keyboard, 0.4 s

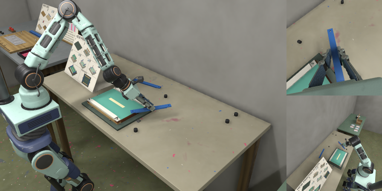R 8 780 1170, 63 76 15, 23 0 -97, 23. Base. Camera 879, -2 52 85, 100 4 0

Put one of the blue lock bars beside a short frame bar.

> a51 r5 w17 q16 x23
